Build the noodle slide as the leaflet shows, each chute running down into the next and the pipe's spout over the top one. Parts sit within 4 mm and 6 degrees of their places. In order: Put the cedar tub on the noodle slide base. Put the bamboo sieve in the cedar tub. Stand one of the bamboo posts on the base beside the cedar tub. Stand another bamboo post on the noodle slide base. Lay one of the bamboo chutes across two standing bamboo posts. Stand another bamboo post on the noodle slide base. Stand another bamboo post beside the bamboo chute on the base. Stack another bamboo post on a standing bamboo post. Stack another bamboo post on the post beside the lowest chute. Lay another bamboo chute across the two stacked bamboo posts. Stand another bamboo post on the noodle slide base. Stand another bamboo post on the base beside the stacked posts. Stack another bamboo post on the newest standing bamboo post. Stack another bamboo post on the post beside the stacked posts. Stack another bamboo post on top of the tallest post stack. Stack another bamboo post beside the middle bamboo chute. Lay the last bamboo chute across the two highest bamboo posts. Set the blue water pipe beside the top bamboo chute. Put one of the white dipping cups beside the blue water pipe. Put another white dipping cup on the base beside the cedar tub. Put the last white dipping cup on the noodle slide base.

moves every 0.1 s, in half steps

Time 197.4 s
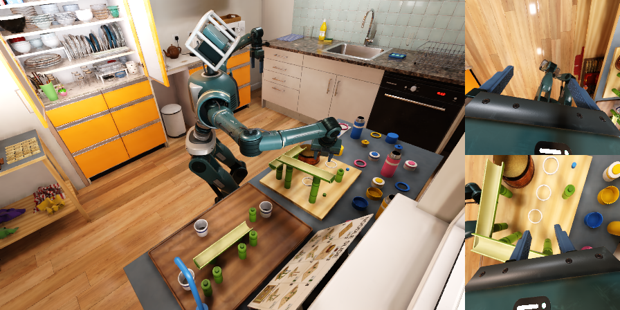C539 R585675447511595530595500469047e505626417 L532636635499600500536500407110e480615677

R426486467498462502500
R426492467496462500500
R426496467496462500500
R424500467496462502500
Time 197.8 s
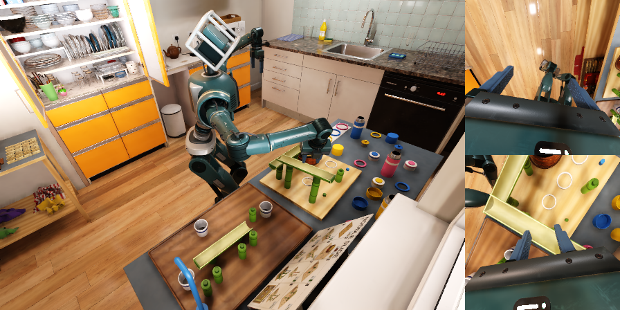C539 R570673440502595530600499496047e494626412 L532636635499600500536500407110e480615677

R424504467496460502500
R426506467496462500500
R428510467498462500500
R426522465498462500500
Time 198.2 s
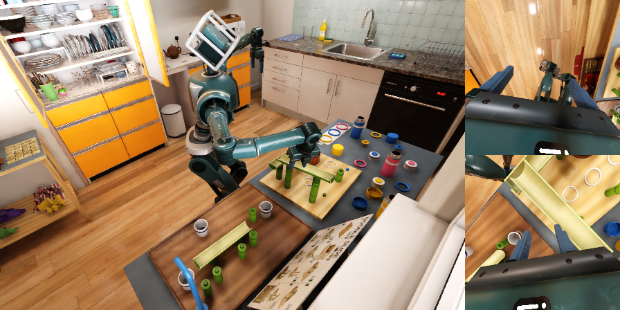C539 R554674433494596527597500524047e483628410 L532636635499600500536500407110e480615677

R426534465496462500500
R426540465496462500500
R428542467498462498500
R428542465498462498500
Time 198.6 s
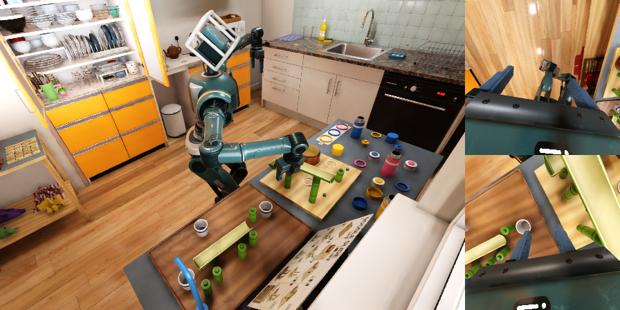C539 R541680426488597523589500546047e470629409 L532636635499600500536500407110e480615677

R428542465496462498500e440512503 Le500500500
R428544465496460498500
R428542467498462498500
R426542465498462498500
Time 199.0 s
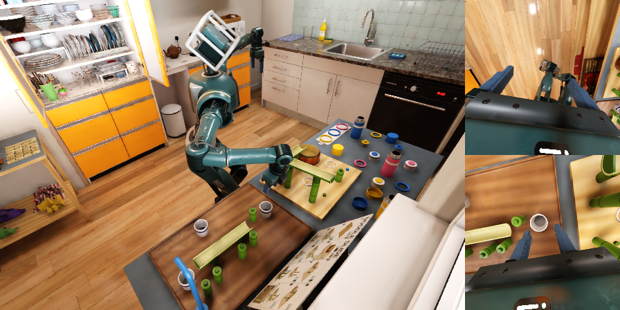C539 R524691418483597517570500572047e458631410 L532636635499600500536500407110e480615677

R428542465498462498500
R432542465498462498500
R438542469498466498500e450504517
R454546477498474498500
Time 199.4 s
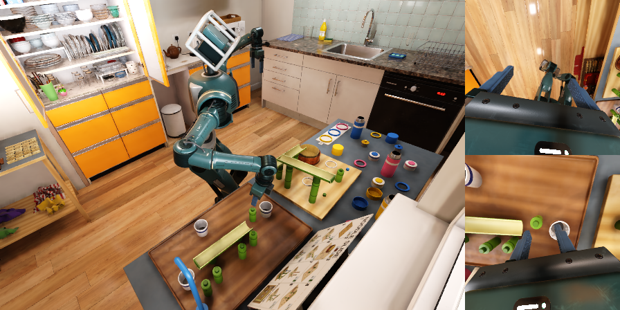C539 R509699411481598511548500588047e446631413 L532636635499600500536500407110e480615677

R472546488498484498500
R488530494
R496510498
hold
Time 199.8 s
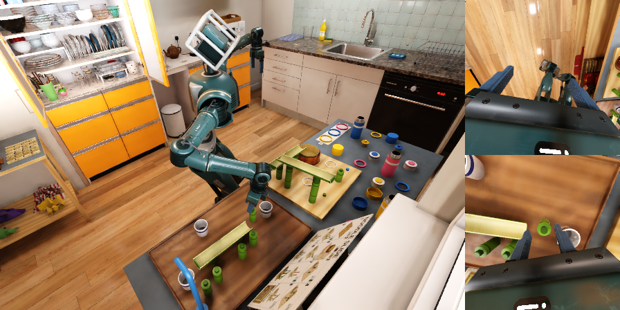C539 R505706409481598508542500591047e444631414 L532636635499600500536500407110e479614677

hold
R502514500
R504534500
R502560500
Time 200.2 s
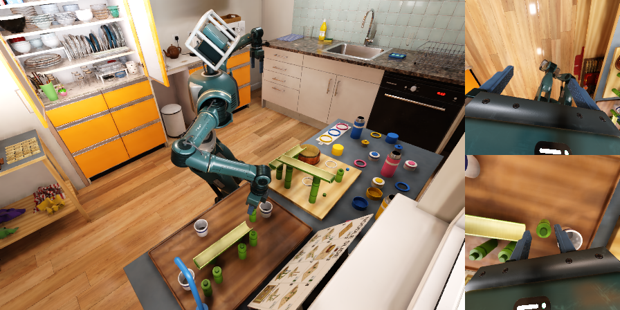C539 R506710409481598509542500591047e445630414 L532636635499600500536500407110e479614677

R502574500e524506492
R500556500
R500526500
R500506500
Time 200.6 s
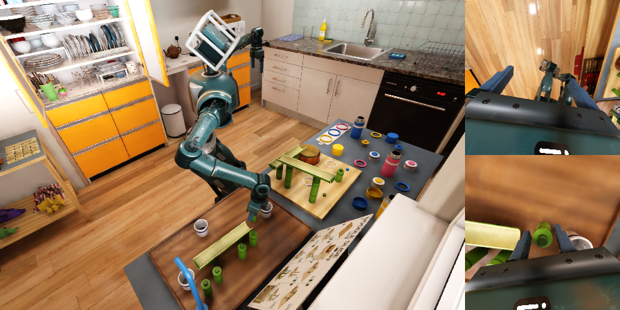C539 R506720409481598509542500591047e450631412 L532636635499600500536500407110e480615677

hold
hold
R500500500500500500477
hold
hold
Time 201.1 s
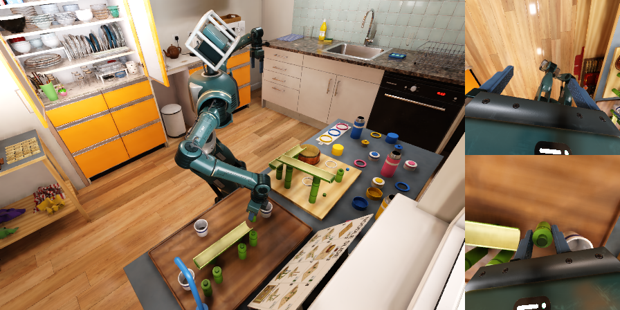C539 R506720409481598508542500591032e450631412 L532636635499600500536500407110e480615677

hold
hold
hold
R500474500500500500504
R500448500
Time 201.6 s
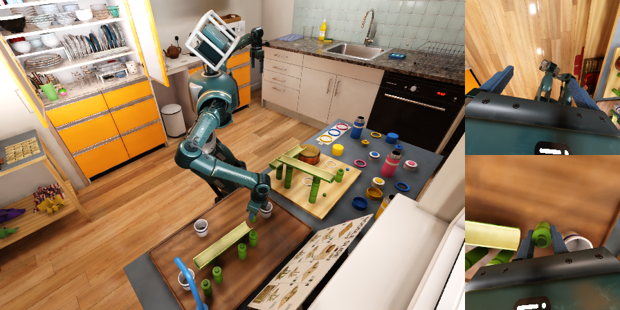C539 R506718409481598508542500591031e449631412 L532636635499600500536500407110e480615677

R506426502500496500500
R518416506500492500500
R546418515500482500500e524502492
R570428521500472500500e554506485
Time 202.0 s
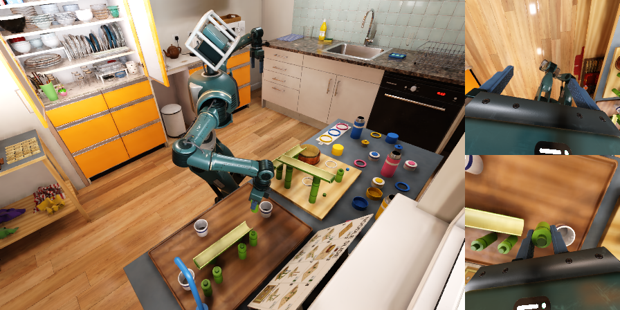C539 R508704410481598507539500592031e448630413 L532636635499600500536500407110e480615677

R588432527500466500500e578502479
R592434527500466500500e588498483
R590436527500466500500
R592432527500466498500
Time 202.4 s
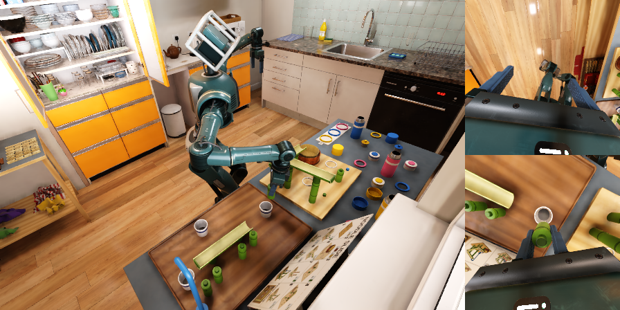C539 R527690416480598503516500599031e465630409 L532636635499600500536500407110e480615677

R592434527498464496500
R594434525496464490500
R594434525496466486500
R594436527496466486500
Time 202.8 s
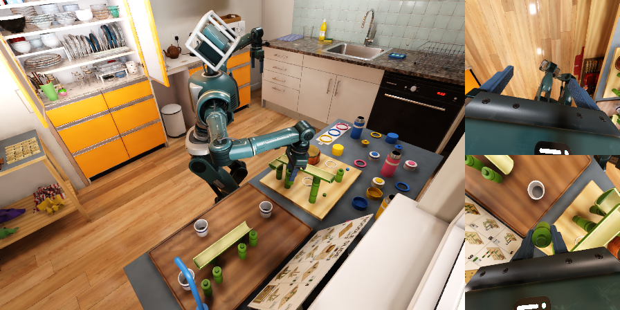C539 R549674422486599496487502599031e483628410 L532636635499600500536500407110e480615677

R596448527496464492500e588476521
R596460527498464502500e596472529
R594476527500464510500
R592490529500464514500
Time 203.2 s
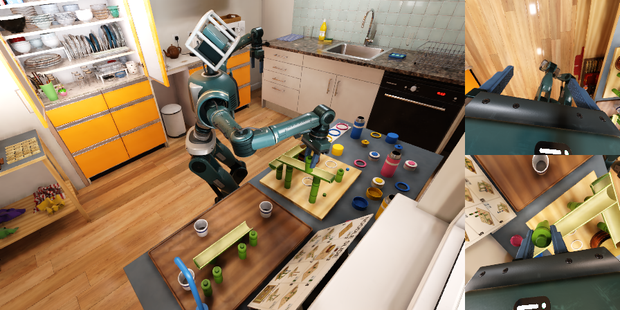C539 R569665428487599492462503592031e503623416 L532636635499600500536500407110e480615677

R594496531500462512500
R598498531500462506500
R590512527500466502500
R574532521498474500500
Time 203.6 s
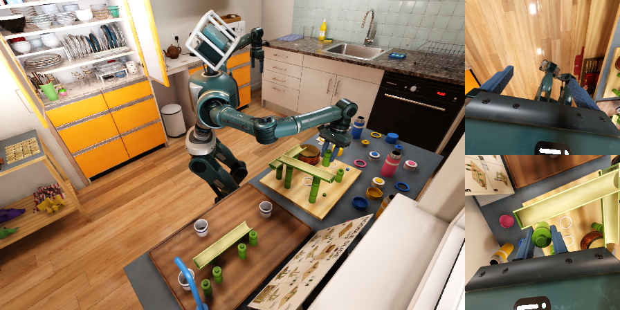C539 R588665434483598488439499579031e523621429 L532636635499600500536500407110e480615677

R548562513498482498500
R524586504
R508606500
R502614498502500500500
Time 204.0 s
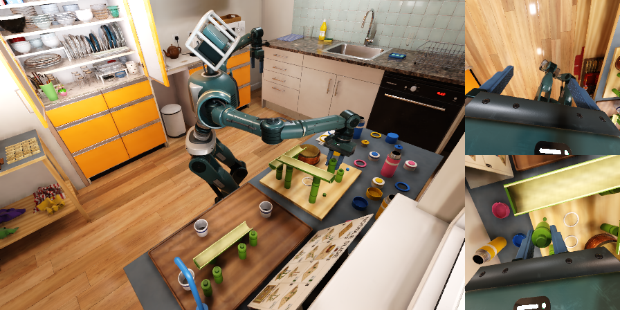C539 R595679436485598486432500574031e528627434 L532636635499600500536500407110e480615677

R500616500
R502610500
R502592500
R500568500
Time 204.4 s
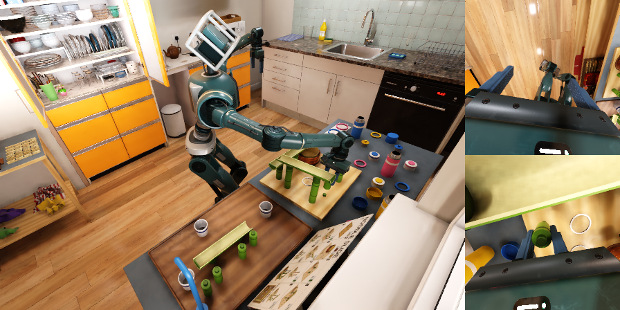C539 R595704436484598486432499574031e530636436 L532636635499600500536500407110e480615677

R500536500
R500512500
R500500500
hold
R500502500
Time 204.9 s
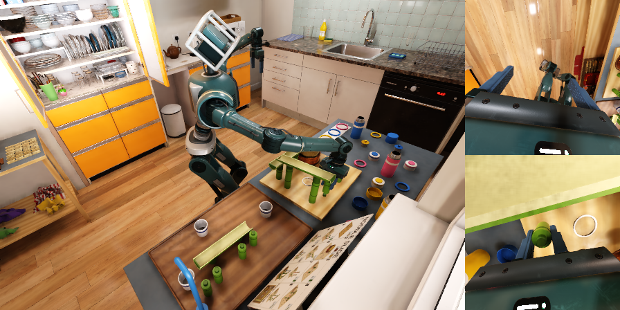C539 R595709436485598486432500574031e530639436 L532636635499600500536500407110e480615677

R500512502
R498524504
R500526502
R500520500
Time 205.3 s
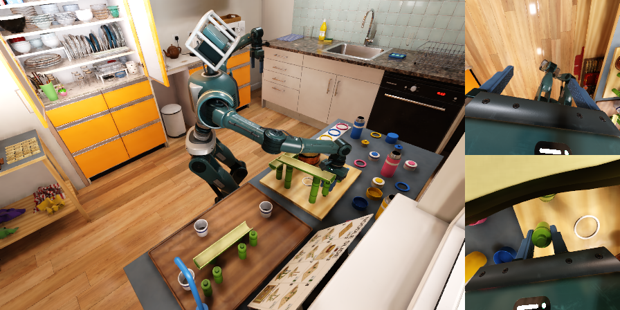C539 R594712436484598486432500574031e530640437 L532636635499600500536500407110e480615677

R500516500
R500516500
R500514500
R500510500
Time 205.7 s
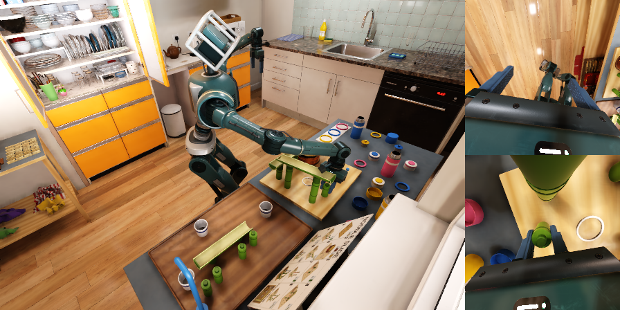C539 R595716436485598486432500573031e531642438 L532636635499600500536500407110e480615677

R500506500
hold
hold
hold
R500500500500500500512
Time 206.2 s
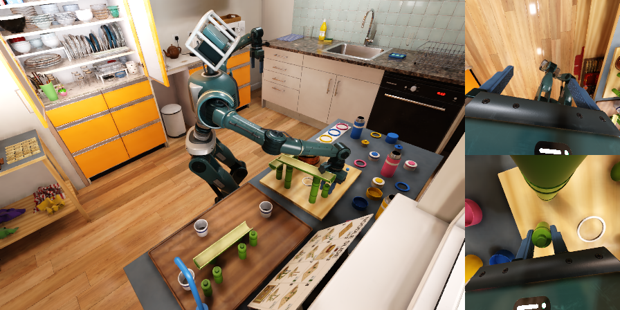C539 R595717436485598486432500573031e531642438 L532636635499600500536500407110e480615677

hold
hold
hold
R500488500
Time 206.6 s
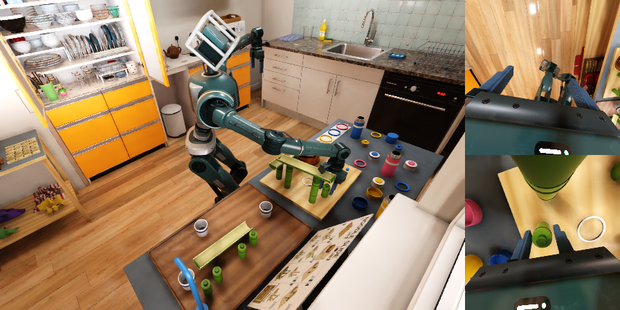C539 R595717436485598486432500573043e531642438 L532636635499600500536500407110e480615677

R500466500
R500436500
R500412500
R498396500e494448484
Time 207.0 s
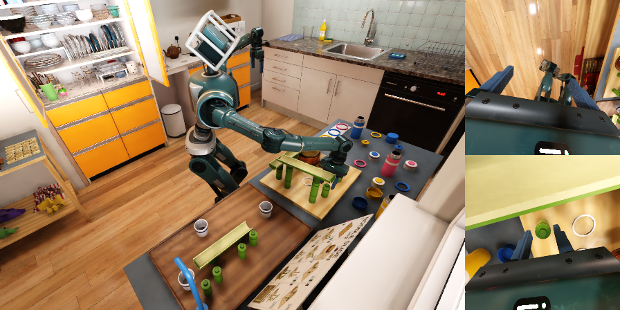C539 R595705436485598486432500573043e529637436 L532636635499600500536500407110e480615677

R498392500
R496392498
R494396498500498500500
R482410490498494500500
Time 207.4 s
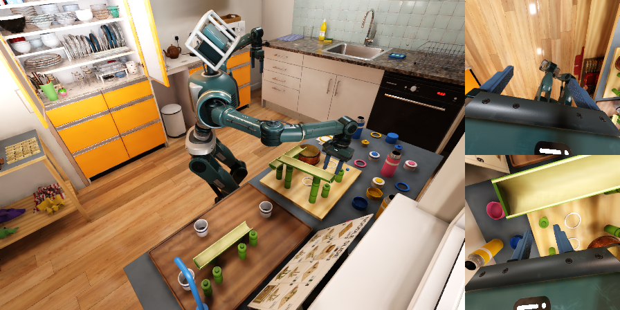C539 R594683436485598486432500573043e528627433 L532636635499600500536500407110e480615677

R462430478498488502500
R440454461498480504504
R423474449496474504500
R411490441496470504500
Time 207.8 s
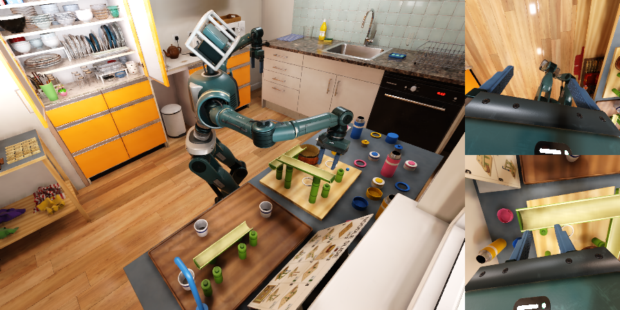C539 R583672429486597482423500564047e517623424 L532636635499600500536500407110e480615677

R407500439496470504500
R409512441496470504500
R411524443496470502500
R413534445496470502500
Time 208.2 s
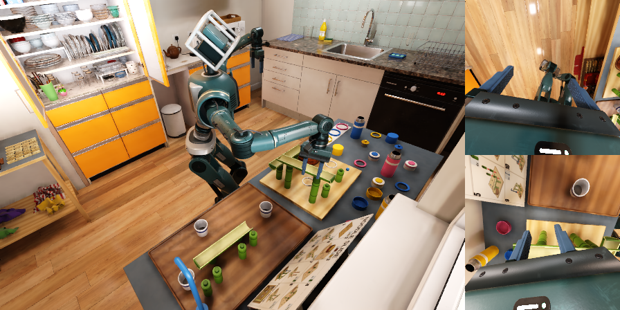C539 R564674416489596476411500545047e496626413 L532636635499600500536500407110e480615677

R415538445496472502500
R415540445494472504500
R415540445494472502500
R415540445496472502500
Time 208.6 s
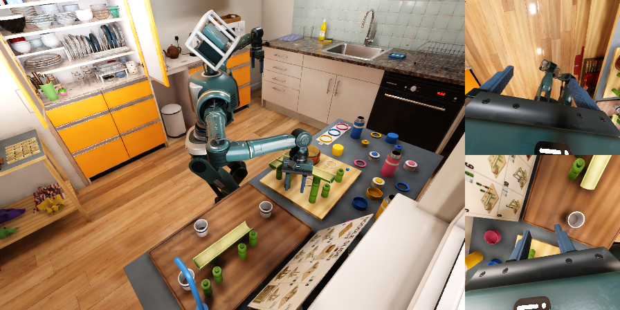C539 R548680406492595471404500528047e475629409 L532636635499600500536500407110e480615677

R415540443496472502500e396518505 Le500502500
R415540445494472502500
R415540445494472500500
R415538445496472500500
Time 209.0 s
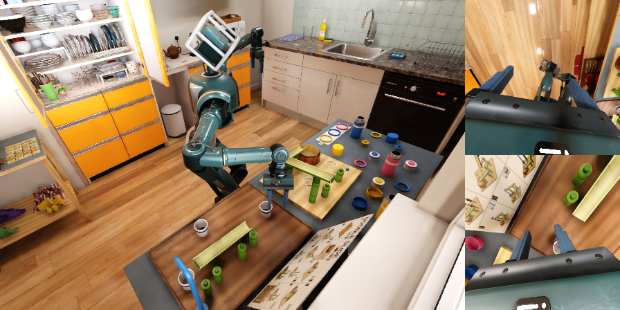C539 R530689395498594467400500507047e453632411 L532636635499600500536500407110e480615677

R415540445496472500500e408502531
R419540447494472500500e414506535
R425538451494474498500e428506535
R440540461496478500500
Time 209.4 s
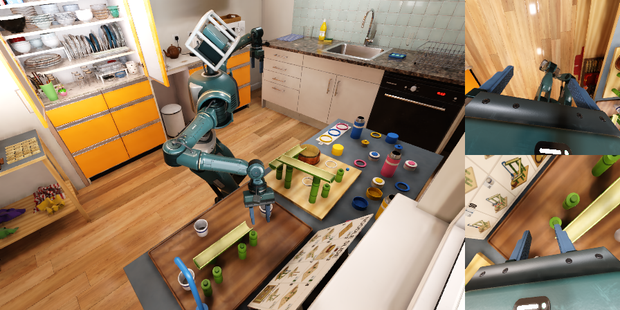C539 R511698382506593464401500485047e435632418 L532636635499600500536500407110e480615677

R462546476498486500500
R484538488
R492520496
R498504500500500500500
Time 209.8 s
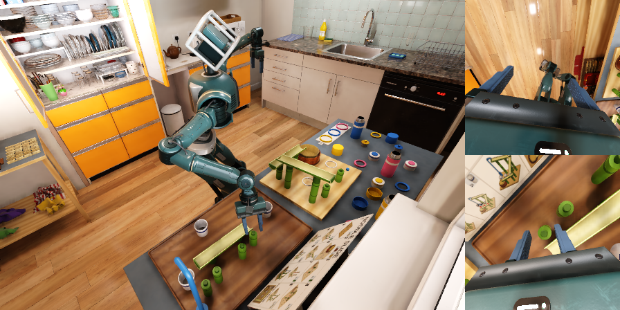C539 R505705379508593464402500478047e432632420 L532636635499600500536500407110e480615677

hold
hold
R502516500
R502534500e512510494
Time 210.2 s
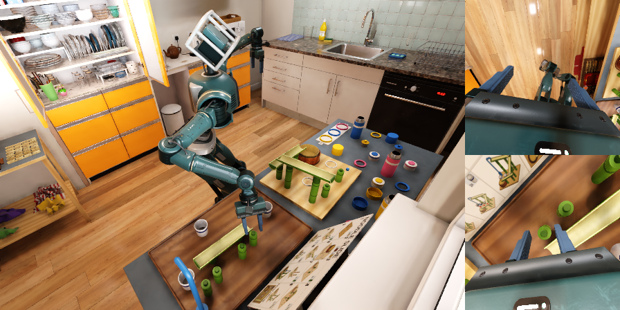C539 R505706379508593463402500478047e432632420 L532636635499600500536500407110e480615677

R502560498e514514492
R502572498e524516488
R500556500
R500526500
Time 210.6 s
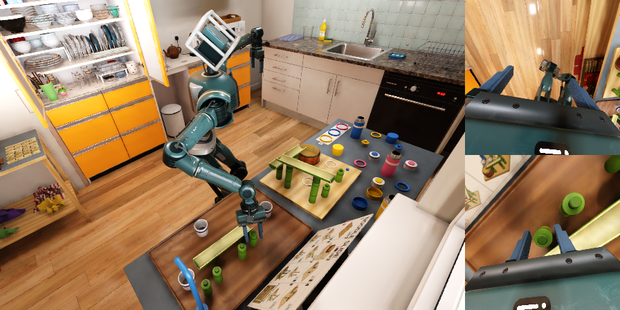C539 R505719378508593464402500478047e436634418 L532635635499600500536500407110e480615677

hold
hold
R500500502500500500477
hold
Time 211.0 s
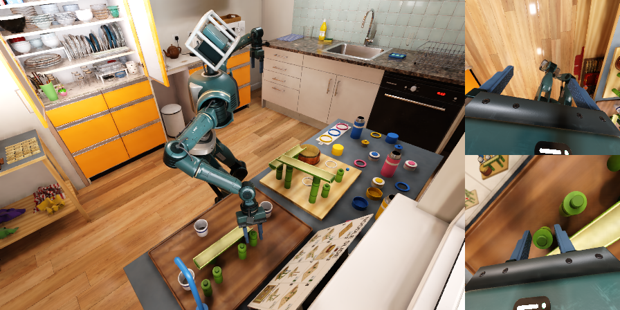C539 R505720378508593463402500478042e437634418 L532636635499600500536500407110e480615677

hold
hold
hold
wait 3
R500476500
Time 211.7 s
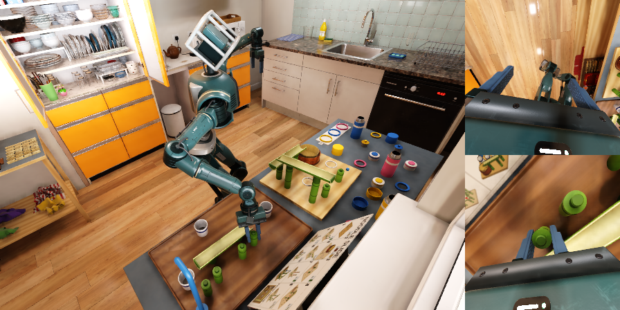C539 R505720379508593463402500478031e437634418 L532636635499600500536500407110e479615677

R500450500
R506428504e480492510
R518420512500498500500e488492506
R540426528e506496496
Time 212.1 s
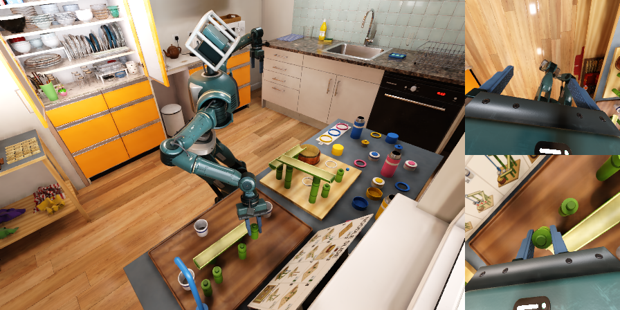C539 R507706380509593464403500478030e433633419 L532636635499600500536500407110e480615677

R559438543500496500500e528494484
R575446553500494500500e546498477
R581446555500494502500e558502473
R583446557500494500500
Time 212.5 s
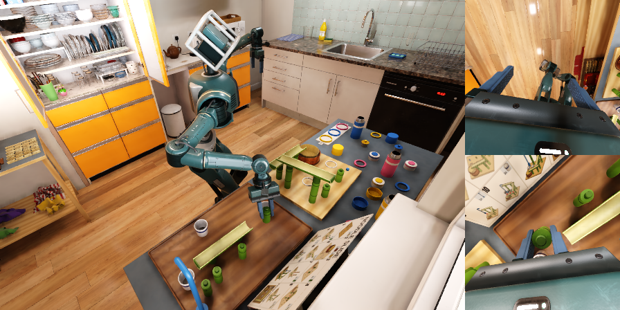C539 R521694390510593464403500475030e442632415 L532636635499600500536500407110e480615677

R581446557500494500500
R581446557500494500500
R581446557
R581448555500496500500
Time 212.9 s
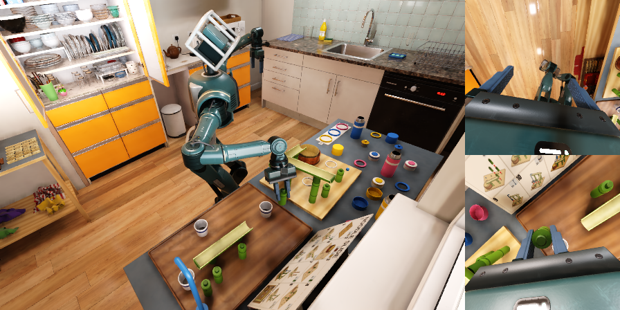C539 R539683402511593464404500471030e458631410 L532636635499600500536500407110e480615677

R581446557500494500500
R581446557500494500500
R581446557500494500500
R581448555500494500500
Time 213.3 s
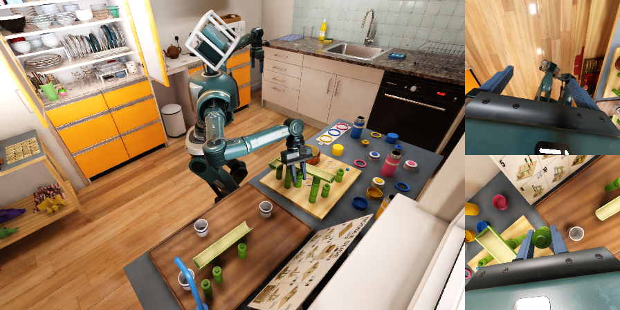C539 R556671414512593465405500467030e478628409 L532636635499600500536500407110e480615677

R581454557500494500500
R585468561500494500500e594480523
R591484563500494500500e596476531
R595492563500494498500
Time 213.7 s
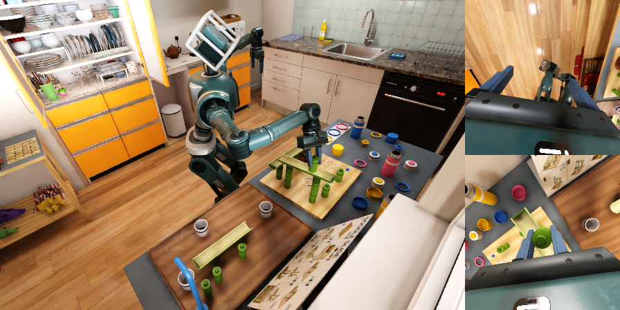C539 R574664427513593465407499463030e499624414 L532636635499600500536500407110e480615677

R593502563500494498500
R589518563500494498500
R585534561500494500500
R583548557500494500500
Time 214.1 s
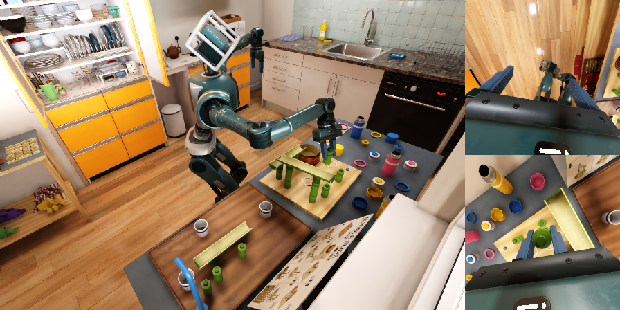C539 R593668440515593466408500460030e518623425 L532636635499600500536500407110e480615677

R581556555500494498500
R581560555500494498500
R579558555500494498500
R577558553500494500500
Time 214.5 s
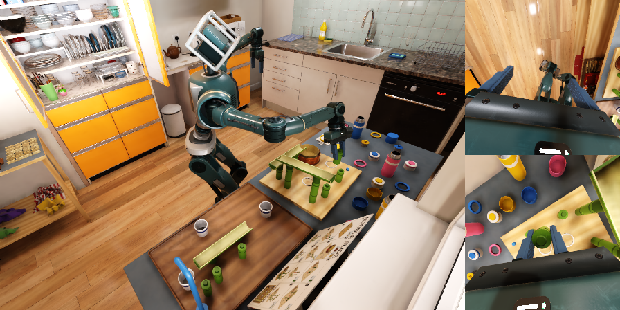C539 R610679452516593466410500456030e532627438 L532636635499600500536500407110e480615677

R571556549500494500500
R552556535500496498500
R530550518
R512532504
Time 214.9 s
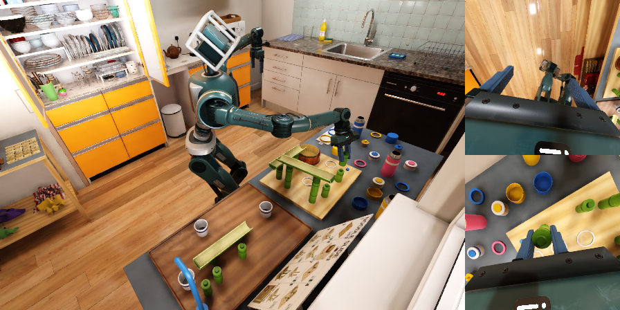C539 R621691460517593467411500454030e541632452 L532636635499600500536500407110e480615677

hold
hold
hold
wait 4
R500514496
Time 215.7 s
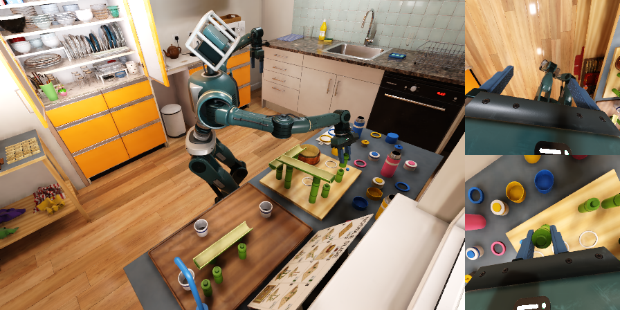C539 R621692460517593467411500454030e541633452 L532636635499600500536500407110e480615677

R500528496
R500530496
R500522500
R500516500
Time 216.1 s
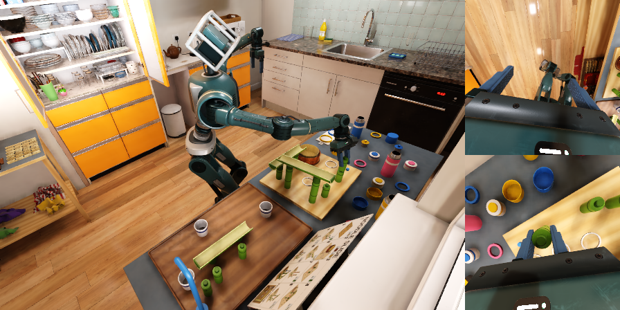C539 R621697459517593467411500454030e541635453 L532636635499600500536500407110e480615677

R500516500
R500516500
R500512502
R500506500
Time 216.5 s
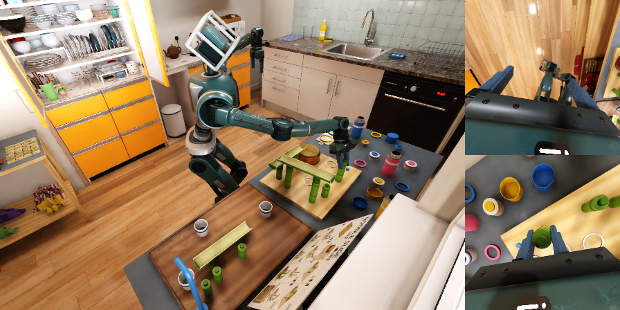C539 R621700459517593467411500454030e541637453 L532636635499600500536500407110e480615677

hold
hold
R500502500500500500512
hold
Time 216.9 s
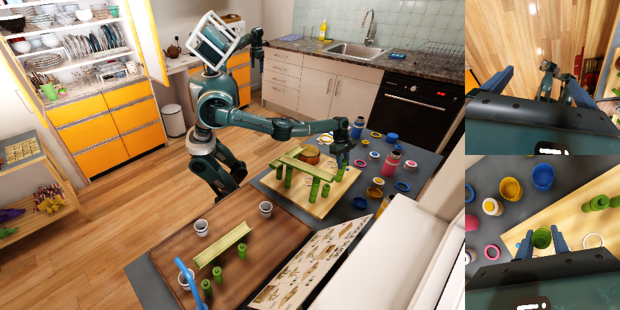C539 R621701459517593467411500454038e541637453 L532636635499600500536500407110e480615677

hold
hold
R500486500
R500462500
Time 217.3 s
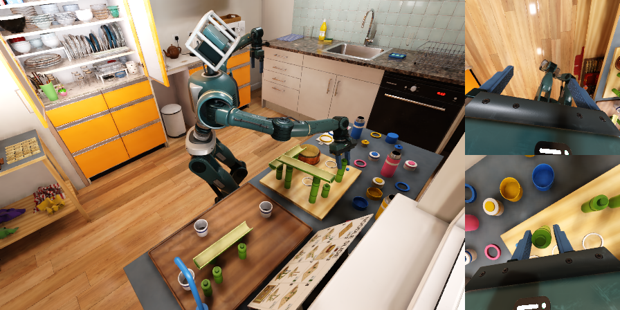C539 R621699459517593467411500454042e541636453 L532636635499600500536500407110e480615677

R498436500
R496414500
R486410490500502500500
R468422476500504500500
